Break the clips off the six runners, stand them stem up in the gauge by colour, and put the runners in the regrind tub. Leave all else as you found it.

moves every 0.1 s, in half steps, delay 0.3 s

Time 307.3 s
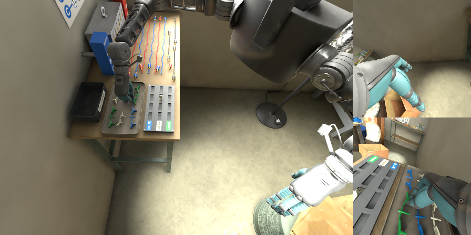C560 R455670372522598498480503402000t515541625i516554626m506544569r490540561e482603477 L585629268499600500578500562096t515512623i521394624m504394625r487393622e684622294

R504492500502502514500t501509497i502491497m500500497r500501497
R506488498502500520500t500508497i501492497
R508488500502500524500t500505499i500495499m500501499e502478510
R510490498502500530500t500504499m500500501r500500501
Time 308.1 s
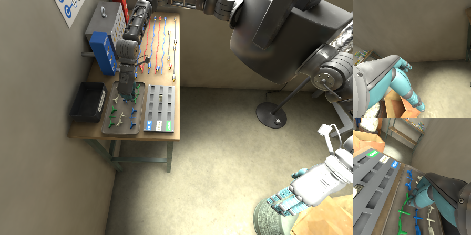C560 R456668372497600501479500402000t515541625i516554626m506544566r490542558e483599480 L585629268499600500578500562096t515512623i521394624m504394625r487393622e684622294

R512498498504500538500
R512500500504500538500t501505499
R512500498504500538500
R512498498504500538500
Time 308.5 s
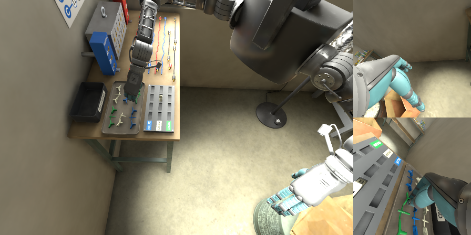C560 R458667372474597503479497402000t515541624i516554626m506544567r490542560e484598481 L585629268499600500578500562096t515512623i521394624m504394625r487393622e684622294

R512500498504500538500
R510500498504500538500
R510502500504500538500
R510500498504500536500
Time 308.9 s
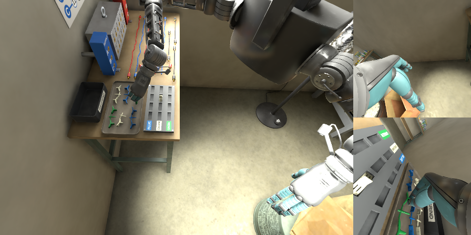C560 R459667372447584505480494402000t515541625i516554626m506544568r490541560e483601480 L585629268499600500578500562096t515512623i521394624m504394625r487393622e684622294

R510502500504500532500e494510480
R508506498502498524500
R504508500502500516500
R502512500502500508500
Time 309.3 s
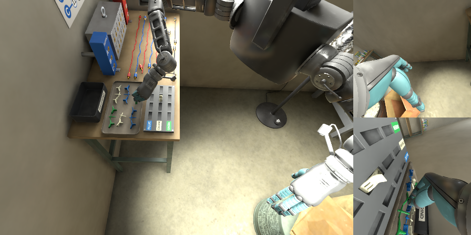C560 R461666372428569507482491402000t515541625i516554626m506544568r490541560e482604477 L585629268499600500578500562096t515512623i521394624m504394625r487393622e684622294

R500512500
R502512500
R504512498
R506508496
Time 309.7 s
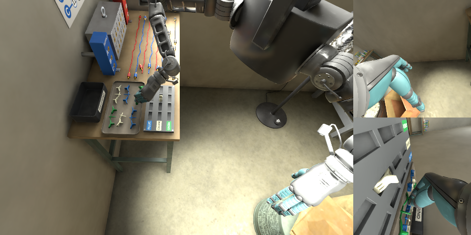C560 R461667372422563507483491402000t515541625i516554626m506544568r490541560e482606475 L585629268499600500578500562096t515512623i521394624m504394625r487393622e684622294

R506508496t503506498
R506504498t503507498i501494498
R506502498t504508497i501493498m500500499r500500499
R504488498t504509497i501492497m500500498r500501498
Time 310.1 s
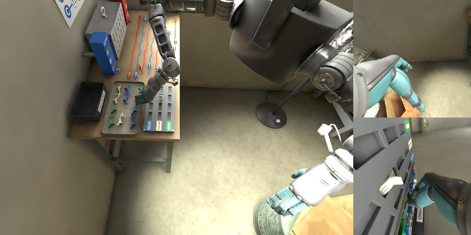C560 R461669371422562507483491402000t514540625i516554625m506544568r490541560e482607474 L585629268499600500578500562096t515512623i521394624m504394625r487393622e684622294

R506472498t504510497i501491497m500500497
R516454492500498500500t503508497i501492497r500501498
R532452484500496498500t503506498i501496498
R558464471500494496500t502505499i500496499m500500501r500499501e490484470
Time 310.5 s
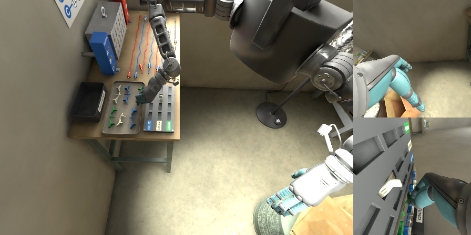C560 R462667371423563507483491402000t515541624i516554625m506544566r490542558e482607474 L585629268499600500578500562096t515512623i521394624m504394625r487393622e684622294

R578482461500492494500m500500502r500499502e489494450
R591492457500490494500e489502440
R591496457500490494500i501495498m500500502r500500502e491510438
R589496457498490494500e493508434
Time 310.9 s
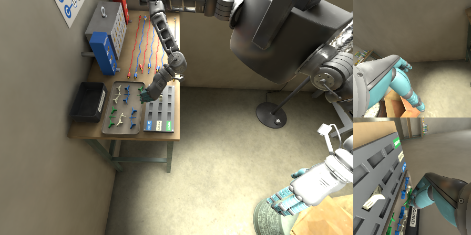C560 R471659367423564505486491401000t515541624i516555626m506544565r490542558e481604472 L585629268499600500578500562096t515512623i521394624m504394625r487393622e684622294

R587496459498490494500e497510432
R578496463500490496500e499508436
R564498469500492496500e501504444
R542504481500494498500e502506462
